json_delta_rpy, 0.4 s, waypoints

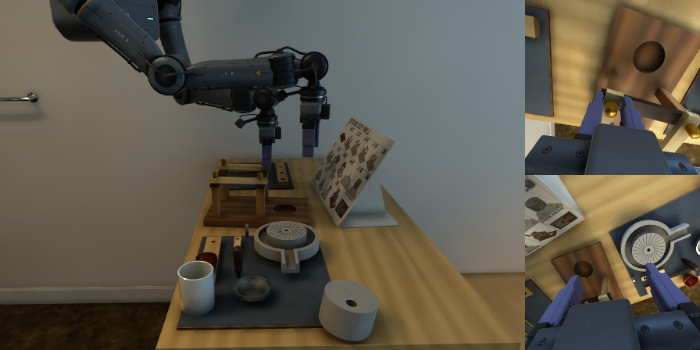R 631 -120 268, 0 0 -100, 0 -100 0, 94. L 464 68 162, 0 0 -100, 27 -96 0, 28. Base. Camera 752 -1120 528, -23 92 -32, 97 25 -1

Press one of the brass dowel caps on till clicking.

{"right": {"position": {"x": 0.0, "y": 0.3, "z": 0.2}}, "left": {"position": {"x": -0.7, "y": 0.4, "z": 16.1}, "rotation": {"roll": 0.0, "pitch": -0.1, "yaw": 0.0}}, "base": {"forward": 0.0, "left": -0.2, "turn_left": 0.0}}
